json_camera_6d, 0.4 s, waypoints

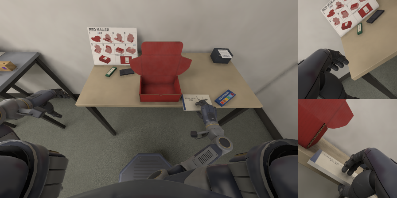R 298 52 635, 2 -17 99, 2 -98 -17, 26, tips 15 26 125, 24 66 126, 6 67 125, -10 40 66, -21 39 59. L -397 31 485, 0 42 91, 0 91 -42, 80, tips 15 1 125, 21 -94 125, 4 -95 125, -13 -94 122, -27 -95 107. Base. Head 0 55. Camera 1318, 0 -57 -82
{"right": {"position": [0.298, 0.052, 0.635], "rotation": [-1.000, -0.025, 0.013, 0.022, -0.985, -0.172], "gripper": 0.026, "thumb": [0.015, 0.026, 0.125], "index": [0.024, 0.066, 0.126], "middle": [0.006, 0.067, 0.125], "ring": [-0.010, 0.040, 0.066], "little": [-0.021, 0.039, 0.059]}, "left": {"position": [-0.397, 0.031, 0.485], "rotation": [1.000, 0.004, -0.001, -0.004, 0.905, -0.425], "gripper": 0.080, "thumb": [0.015, 0.001, 0.125], "index": [0.021, -0.094, 0.125], "middle": [0.004, -0.095, 0.125], "ring": [-0.013, -0.094, 0.122], "little": [-0.027, -0.095, 0.107]}, "base": [0.000, 0.000, 0.000], "head": [-0.002, 0.961]}

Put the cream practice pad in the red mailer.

{"right": {"position": [0.298, 0.049, 0.631], "rotation": [-1.000, -0.025, 0.012, 0.023, -0.985, -0.173], "gripper": 0.020, "thumb": [0.015, 0.026, 0.125], "index": [0.024, 0.062, 0.126], "middle": [0.006, 0.060, 0.126], "ring": [-0.010, 0.040, 0.066], "little": [-0.021, 0.039, 0.059]}, "left": {"position": [-0.397, 0.031, 0.485], "rotation": [1.000, 0.004, -0.001, -0.004, 0.905, -0.425], "gripper": 0.081, "thumb": [0.015, 0.001, 0.125], "index": [0.021, -0.095, 0.125], "middle": [0.004, -0.095, 0.125], "ring": [-0.013, -0.095, 0.122], "little": [-0.027, -0.096, 0.107]}, "base": [0.000, 0.000, 0.000], "head": [-0.002, 0.961]}
